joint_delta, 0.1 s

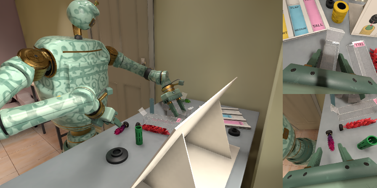R joints 51 63 -56 133 -110 69 -53, 366 -128 870, -1 67 -74, 100 1 -1, 52. L joints 63 40 -62 107 65 -82 -119, 588 152 836, 54 -21 -82, -38 -92 -1, 56. Torso joints 249. Base. Camera 747 -593 1178, -43 85 -30, 90 44 -4

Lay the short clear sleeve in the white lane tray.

L482529504545480509516500 B500500500
